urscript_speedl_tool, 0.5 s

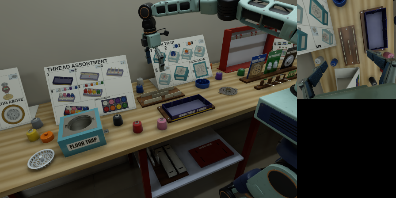R 11 346 900, 8 100 4, 43 0 -90, 138. Base. Camera 1339, -4 52 85, 100 8 0

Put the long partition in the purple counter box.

speedl(in_tool([0.057, -0.048, -0.014, -0.01, -0.16, 0.16]), a=5)
rq_move(0)
set_base([0.000, 0.000, 0.000])
